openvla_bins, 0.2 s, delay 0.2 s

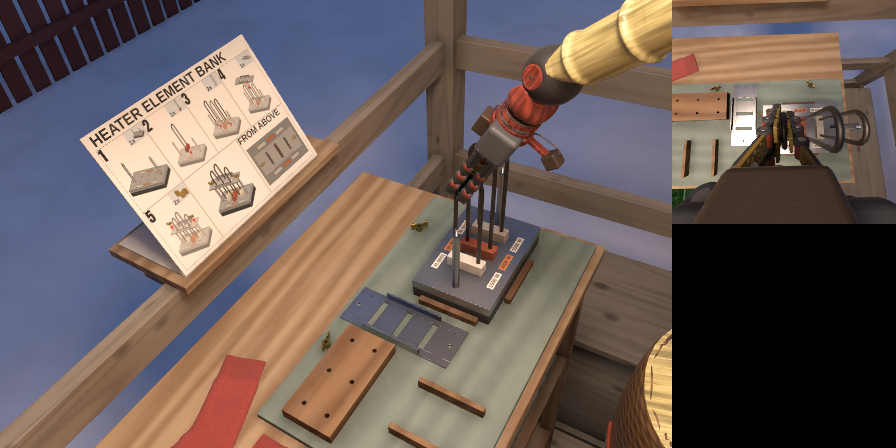R 218 -64 1059, -28 50 82, 56 -61 56, 7. Camera 936, -12 -74 -66

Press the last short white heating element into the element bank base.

129 133 132 128 128 128 0
